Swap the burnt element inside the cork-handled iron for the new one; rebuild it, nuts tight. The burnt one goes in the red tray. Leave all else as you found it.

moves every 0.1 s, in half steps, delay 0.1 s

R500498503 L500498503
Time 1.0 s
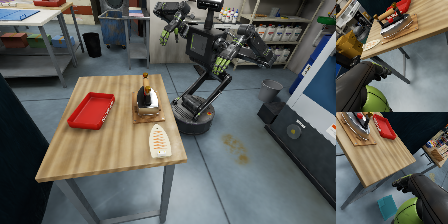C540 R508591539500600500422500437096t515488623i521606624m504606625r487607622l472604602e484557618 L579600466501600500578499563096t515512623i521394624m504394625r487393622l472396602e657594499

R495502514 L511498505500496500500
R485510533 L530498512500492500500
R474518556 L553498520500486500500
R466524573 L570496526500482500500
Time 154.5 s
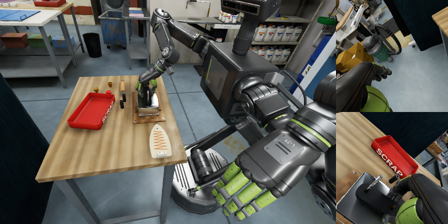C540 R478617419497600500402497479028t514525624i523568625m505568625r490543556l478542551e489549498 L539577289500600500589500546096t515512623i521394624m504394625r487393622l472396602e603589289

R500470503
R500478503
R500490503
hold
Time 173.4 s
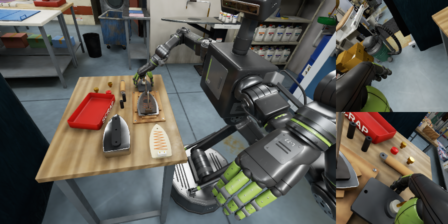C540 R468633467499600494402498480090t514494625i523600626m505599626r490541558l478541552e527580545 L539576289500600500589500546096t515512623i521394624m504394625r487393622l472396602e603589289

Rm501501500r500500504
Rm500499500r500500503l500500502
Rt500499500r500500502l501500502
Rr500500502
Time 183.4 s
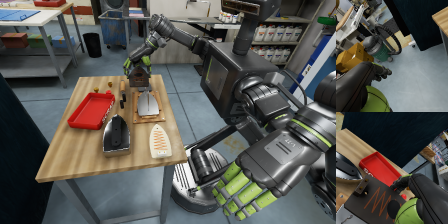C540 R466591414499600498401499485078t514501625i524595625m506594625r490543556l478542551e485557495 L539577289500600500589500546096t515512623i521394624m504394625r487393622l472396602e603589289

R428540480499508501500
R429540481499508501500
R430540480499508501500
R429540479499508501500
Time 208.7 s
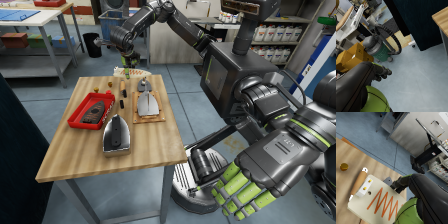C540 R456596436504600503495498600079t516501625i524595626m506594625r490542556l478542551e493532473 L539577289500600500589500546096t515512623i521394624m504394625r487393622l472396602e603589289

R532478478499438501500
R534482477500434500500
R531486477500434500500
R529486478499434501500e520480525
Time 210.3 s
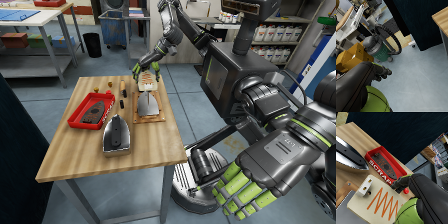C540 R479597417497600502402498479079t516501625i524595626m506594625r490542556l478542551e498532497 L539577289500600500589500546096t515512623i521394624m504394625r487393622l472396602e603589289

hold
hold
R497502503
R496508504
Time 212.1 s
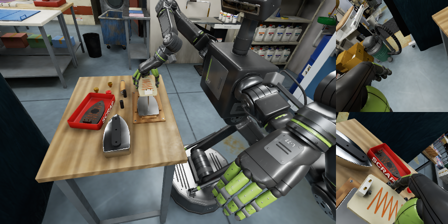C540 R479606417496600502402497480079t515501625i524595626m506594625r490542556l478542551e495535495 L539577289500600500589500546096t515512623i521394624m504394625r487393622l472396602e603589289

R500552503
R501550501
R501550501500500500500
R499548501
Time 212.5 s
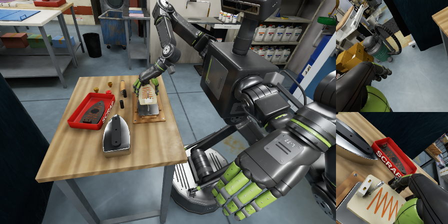C540 R479617417497600502402497480079t515501625i524595626m506594625r490542556l478542551e490541491 L539577289500600500589500546096t515512623i521394624m504394625r487393622l472396602e603589289

R499544501
R500536503
R500526503
R501518501
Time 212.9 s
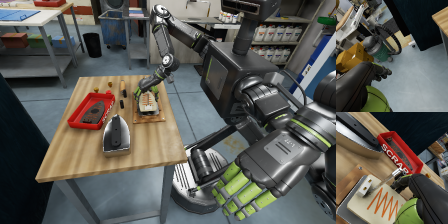C540 R479627417497600502402497479079t515501625i524595626m506594625r490542556l478542551e487546489 L539577289500600500589500546096t515512623i521394624m504394625r487393622l472396602e603589289

R501508501
hold
hold
R500502503t501518501i500491501m499491500
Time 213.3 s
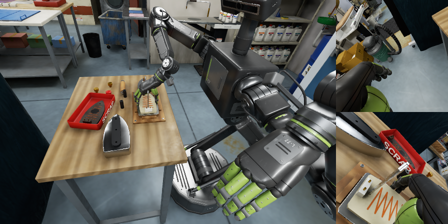C540 R479628417497600502402497480079t515501625i524595626m506594625r490542556l478542551e487547489 L539577289500600500589500546096t515512623i521394624m504394625r487393622l472396602e603589289

Rt499500500i500499500m500499500
Rt500498500i500502500m500502500
Rt500497500i500505500m500504500
Rm500504500
Rt500498500i500501500
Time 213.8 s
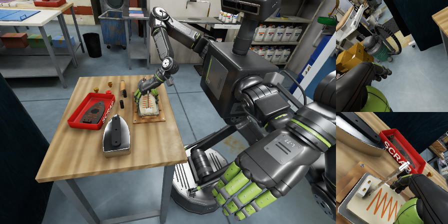C540 R479628417497600502402497480086t515497625i524599626m506597625r490542556l478542551e486547489 L539577289500600500589500546096t515512623i521394624m504394625r487393622l472396602e603589289

Ri500498500
Rt501498500
hold
Rt501498500
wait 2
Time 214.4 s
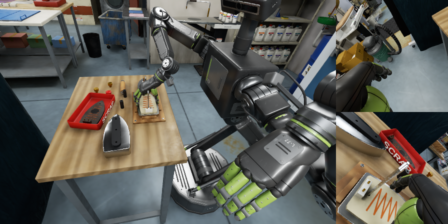C540 R479628417497600502402497479088t515495625i524598626m506599625r490542556l478542551e486547489 L539577289500600500589500546096t515512623i521394624m504394625r487393622l472396602e603589289

R500474503
R500446503e523462508
R501420501i500501500m500502500r500499502l500499502e531448516
R503402500t500499500i500502500r500499503l500499503
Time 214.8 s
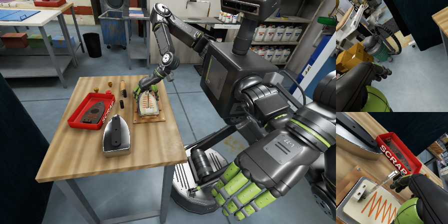C540 R479618417497600502402497480089t516494625i524598626m506599625r490542556l478542551e491540491 L539577289500600500589500546096t515512623i521394624m504394625r487393622l472396602e603589289

R501394501r500499507l501498506
R500396506r500499506l501499503
R495406523r500500504
R492426543499500499500i500501500r500500502l500500502
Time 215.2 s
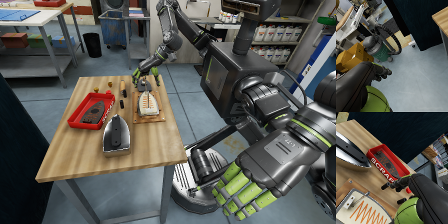C540 R479596419496600502402497480092t515493625i524600626m506600625r490541563l478540556e499532499 L539577288500600500589500546096t515512623i521394624m504394625r487393622l472396602e603589289

R486476570496500499500r500500502
R482522588496500499500r500500502e528546594
R480546595496500499500l501500502e533560596
R482548594496500499500r500500501e538570596
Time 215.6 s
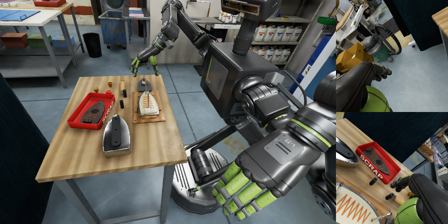C540 R475597436497600499402497480092t515493625i524601626m506600625r490541565l478540558e506540519 L539576289500600500589500546096t515512623i521394624m504394625r487393622l472396602e603589289

R482550594496500499500e547578593
R482552594496500499500l500499501e557582585
R483550592497502500500
R482548588497502500500
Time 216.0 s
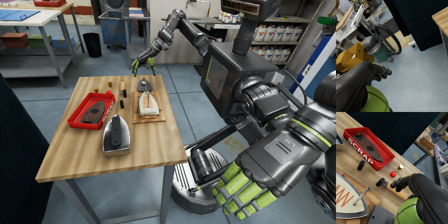C540 R471608456498600496402497480092t515493625i524601626m506600625r490541566l478539560e518558538 L539576289500600500589500546096t515512623i521394624m504394625r487393622l472396602e603589289

R486538572497500500500
R488528555497500500500
R493516530
hold
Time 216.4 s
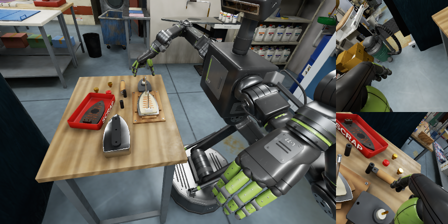C540 R469615468498600494402497480092t515493625i524601626m506600625r490541566l478539560e528570545 L539576289500600500589500546096t515512623i521394624m504394625r487393622l472396602e603589289

hold
hold
hold
hold
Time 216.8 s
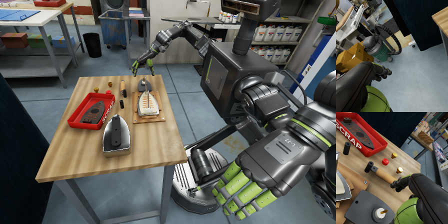C540 R468615468498600494402497480092t515493625i524601626m506600625r490541566l478539560e528570545 L539576289500600500589500546096t515512623i521394624m504394625r487393622l472396602e603589289

R497498500
hold
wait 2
R500526500t500498500i499502500m500502500
R499554501499498499500
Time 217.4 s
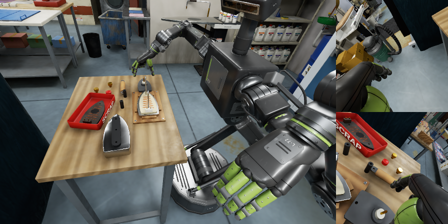C540 R468615468498600494402497480092t515493625i524601626m506600625r490541566l478539560e528570545 L539576289500600500589500546096t515512623i521394624m504394625r487393622l472396602e603589289

R499566501
R499564501
R500548500
R500532500
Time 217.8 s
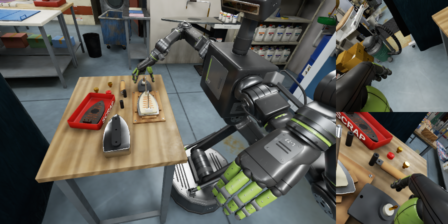C540 R468629468499600493402498479095t516492624i523601626m506602625r490541566l478539560e527573545 L539576289500600500589500546096t515512623i521394624m504394625r487393622l472396602e603589289

R499522501
R499518501e497512500
hold
R500502503
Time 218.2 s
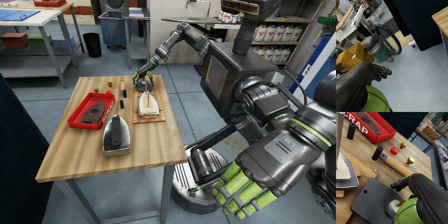C540 R468634467499600493402498479095t516492624i523601626m506602625r490541566l478539560e526574545 L539577289500600500589500546096t515512623i521394624m504394625r487393622l472396602e603590289

hold
R500500500
Rt499507500i501498499m500494500
Rt499513500i501492499m500488500
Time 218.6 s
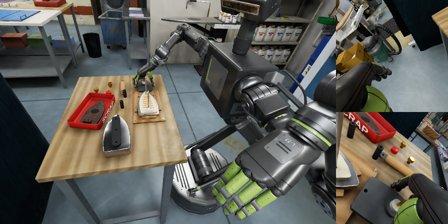C540 R468634468499600493402497479094t515492624i523601626m506602625r490541566l478539560e527574545 L539576289500600500589500546096t515512623i521394624m504394625r487393622l472396602e603589289

Rt500512500i500491499m500488500
Rt500504500i500496500m500495500
Rt500512501i500495501m500495500
Rt502539496i499481501m500482498r500500498l501501498
Rt505561483i498468497m499470493r500500497
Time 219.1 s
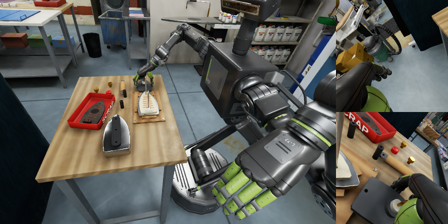C540 R468634468499600493402498479075t515502625i524593626m506592625r490540566l478539559e527574545 L539576289500600500589500546096t515512623i521394624m504394625r487393622l472396602e603589289

Rt506568476i497464496m499466491r500500497l501501497
Ri497463495m499466491r500500497
Rr500500497l501500498
Rt507566476i498464495r500500497l500500498
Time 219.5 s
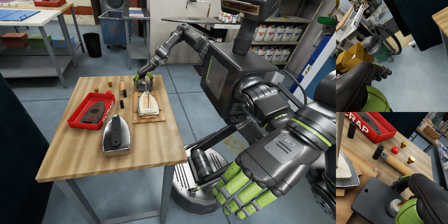C540 R468634467499600493402498479073t514503625i523592626m505591625r490541562l479540556e526574545 L539576289500600500589500546096t515512623i521394624m504394625r487393622l472396602e603589289

Rr500500497l500500498
hold
Rt507565477i498465496m500467492r500501497l500501498
hold
hold
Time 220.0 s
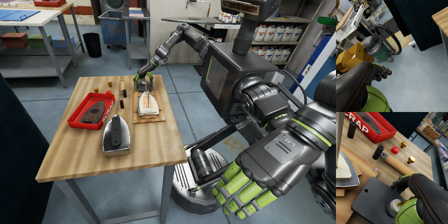C540 R468634468499600493402498479073t514503625i524592626m506591625r490541558l478541553e526574545 L539576289500600500589500546096t515512623i521394624m504394625r487393622l472396602e603589289

Rt506564478i498466496m500468492r500501498l500501498
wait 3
Rt505560482i497469497m499470493r500501500
Rt505557484i497470498m499472494
R499498501t505555485i498471497m499473494
R499492501t504548490i499476499m500477496r499501499
R499484501t503539494i499480500m500481497l500501499
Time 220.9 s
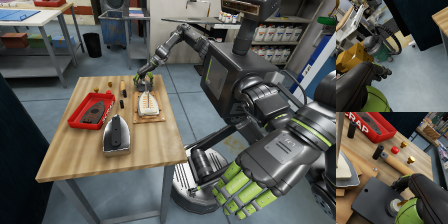C540 R468634468499600493402498479073t515503625i524592626m506591625r490543556l478542551e527574545 L539576289500600500589500546096t515512623i521394624m504394625r487393622l472396602e603589289

R497472500t502530497i499485500m500485498r500501498
R499466499t501521499i499489500m500490499l500501499
R501470499t501519499i499490500m500491499
Rt502530497i499485500m500486498r500500501l501499501
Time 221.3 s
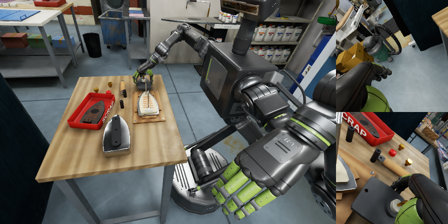C540 R468629468499600493402498479075t515502624i524592625m506591626r490544554l477543550e527574545 L539576289500600500589500546096t515512623i521394624m504394625r487393622l472396602e603589289

Rt503546492i498477499m500478496
Rt504552489i498473499m500475495
R500490500t504551488i498473498m500474495
R500470500t504550489
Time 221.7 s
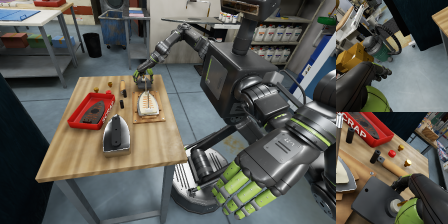C540 R468629468499600493402498479074t515503625i524592625m506591625r490544555l478542551e527574545 L539576289500600500589500546096t515512623i521394624m504394625r487393622l472396602e603589289

R500446500m500475495
R500426500t503546491i498476499m500477496
R501414499t502542493i499478500m500479497
R501408499t502539494i499480500m500481497
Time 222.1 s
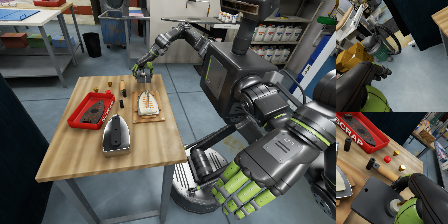C540 R468615468499600493402498480074t515503625i524592625m506591625r490544555l478542551e528572545 L539576289500600500589500546096t515512623i521394624m504394625r487393622l472396602e603589289

R501406496t502537495i499481500
R504412479501500501500m499481497
R509424456503500500500e460442472
R512440436504500501500e450430460
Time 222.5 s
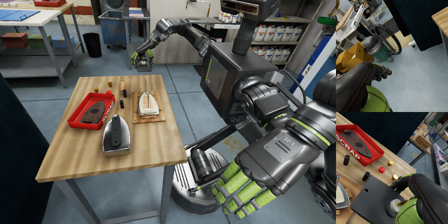C540 R469598463499600494402498479074t515503625i524592625m506591625r490544555l478542551e523564542 L539576289500600500589500546096t515512623i521394624m504394625r487393622l472396602e603589289

R513452423504500501500e442426444
R517466416506500500500t503539494i498479499m500480497e441428437
R517470416504500501500e445432430
R518472418504500501500e451436424
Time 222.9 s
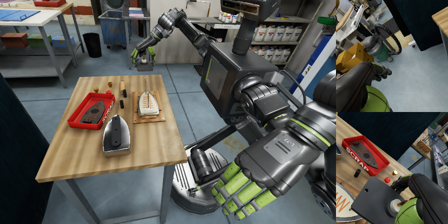C540 R473591446498600498402498479074t515503625i524592625m506591626r490544555l478542551e510548528 L539577289500600500589500546096t515512623i521394624m504394625r487393622l472396602e603589289

R518470418504500501500e458436417
R518474418504500501500t502538495i499480500m500481497e465440413
R517480416e469448411
R516504426503500500500t502536495i499481500m500482497e469466417
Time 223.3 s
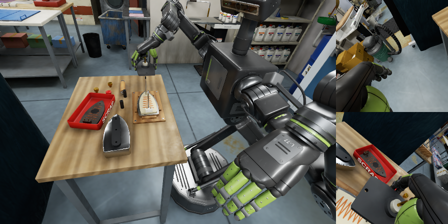C540 R477586427497600501402497479074t515503625i524592625m506591625r490544555l478542551e502536510 L539577289500600500589500546096t515512623i521394624m504394625r487393622l472396602e603589289

R512530442503500500500i498481500e471484430
R507548470501500501500t502537495m499481497e475504457
R503548494e483514480
R501530504e491510494
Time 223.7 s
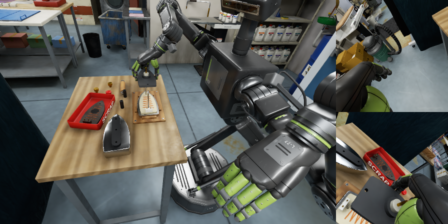C540 R478596418497600503402497479074t515503624i524592625m506591626r490544555l478542551e496535499 L539577288500600500589500546096t515512623i521394624m504394625r487393622l472396602e603589289

hold
hold
hold
hold
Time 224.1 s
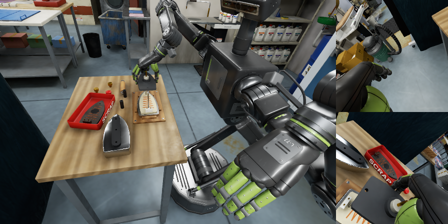C540 R478598419497600503402497479074t515503624i524592625m506591626r490544555l478542551e496536499 L539577289500600500589500546096t515512623i521394624m504394625r487393622l472396602e603589289

hold
R500494506
R503494506
hold
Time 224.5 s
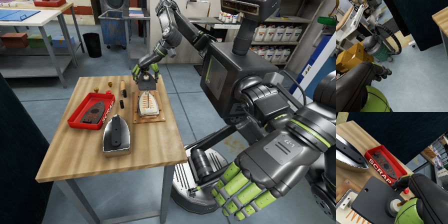C540 R478598419497600503402497479074t515503624i524592625m506591626r490544555l478542551e496536499 L539577289500600500589500546096t515512623i521394624m504394625r487393622l472396602e603589289

hold
hold
R500496503
R500502503
R501504504
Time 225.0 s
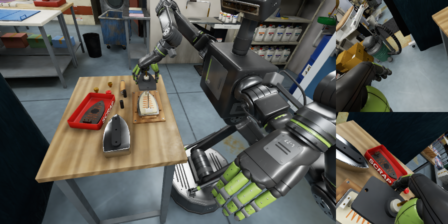C540 R478598419497600503402497479074t515503624i524592625m506591626r490544555l478542551e496536499 L539577289500600500589500546096t515512623i521394624m504394625r487393622l472396602e603589289

R501504504
R500504503t501537495
R501504501
hold
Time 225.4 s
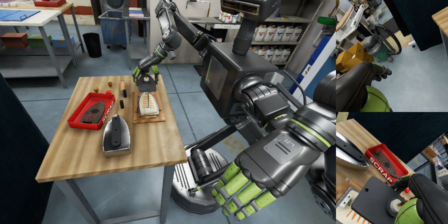C540 R478601419497600503402497479074t515503624i524592625m506591626r490544555l478542551e495537499 L539577289500600500589500546096t515512623i521394624m504394625r487393622l472396602e603589289

R501496501
hold
hold
R501516501
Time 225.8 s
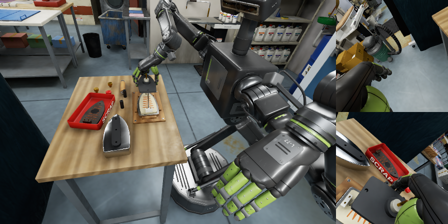C540 R478601419497600503402497479074t515503624i524592625m506591626r490544555l478542551e495537499 L539577289500600500589500546096t515512623i521394624m504394625r487393622l472396602e603589289

R501542501
R500556503500500497500
R500558503
R503560503e480526483
